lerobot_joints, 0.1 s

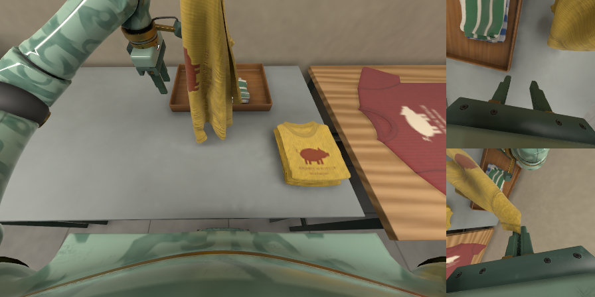R joints 137 6 -71 91 128 -140 2, 487 16 1302, 78 -3 -62, 48 67 57, 3. L joints 87 31 -59 92 128 -142 19, 562 177 979, 10 -1 -100, -100 0 -10, 41. Torso joints 254. Base. Head 0 60. Camera 169 0 1271, 50 0 -87, 0 -100 0
{"right_j1.pos": 137.4, "right_j2.pos": 6.0, "right_j3.pos": -70.6, "right_j4.pos": 91.4, "right_j5.pos": 127.7, "right_j6.pos": -140.0, "right_j7.pos": 2.2, "right_grip.pos": 3, "left_j1.pos": 87.3, "left_j2.pos": 31.1, "left_j3.pos": -59.3, "left_j4.pos": 92.2, "left_j5.pos": 128.4, "left_j6.pos": -141.7, "left_j7.pos": 18.8, "left_grip.pos": 37, "t1.pos": 253.6, "forward.pos": 0.0, "left.pos": 0.0, "turn_left.pos": 0.0, "pan.pos": 0.0, "tilt.pos": 60.2}

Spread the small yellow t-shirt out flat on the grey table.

{"right_j1.pos": 138.5, "right_j2.pos": 5.6, "right_j3.pos": -68.5, "right_j4.pos": 89.4, "right_j5.pos": 123.4, "right_j6.pos": -139.8, "right_j7.pos": -4.3, "right_grip.pos": 1, "left_j1.pos": 87.2, "left_j2.pos": 31.1, "left_j3.pos": -59.2, "left_j4.pos": 92.1, "left_j5.pos": 128.2, "left_j6.pos": -141.7, "left_j7.pos": 18.7, "left_grip.pos": 37, "t1.pos": 254.3, "forward.pos": 0.0, "left.pos": 0.1, "turn_left.pos": 0.0, "pan.pos": 0.0, "tilt.pos": 60.2}
